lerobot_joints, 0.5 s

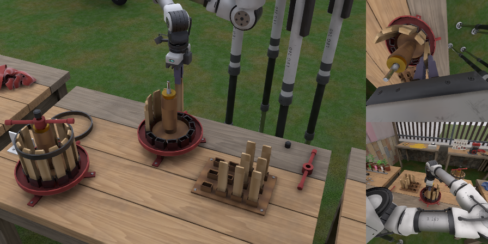R joints 62 103 -82 131 -75 88 130, 593 33 241, 0 0 -100, -87 -49 0, 8. Torso joints 665. Base. Camera 1329 1016 1016, -48 -62 -62, -79 61 -1
{"j1.pos": 61.9, "j2.pos": 102.8, "j3.pos": -81.9, "j4.pos": 130.8, "j5.pos": -75.0, "j6.pos": 87.6, "j7.pos": 130.3, "grip.pos": 7, "t1.pos": 664.8, "forward.pos": 0.0, "left.pos": 0.0, "turn_left.pos": 0.0}

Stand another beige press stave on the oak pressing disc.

{"j1.pos": 61.9, "j2.pos": 102.5, "j3.pos": -83.0, "j4.pos": 131.0, "j5.pos": -76.0, "j6.pos": 87.2, "j7.pos": 130.3, "grip.pos": 0, "t1.pos": 664.8, "forward.pos": 0.1, "left.pos": 0.1, "turn_left.pos": 0.0}
